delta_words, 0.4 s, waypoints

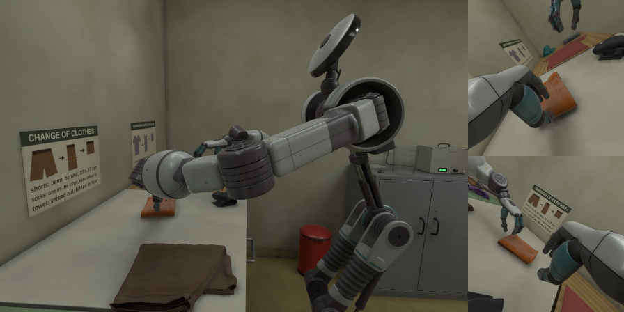R -149 266 1315, -39 91 -16, -84 -42 -34, 40, tips 22 28 153, 30 89 154, 6 89 154. L -313 381 1055, -7 94 34, 17 34 -92, 35, tips 21 -30 153, 30 -86 155, 6 -86 154. Base. Camera 1291, 0 16 99, 100 -2 0

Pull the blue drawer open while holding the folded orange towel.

R right 0 close 1t500500500i500500500m500501500 L left 1 down 37 away 7 cw 1 open 1t500500500i500500500m500500500 B500500500
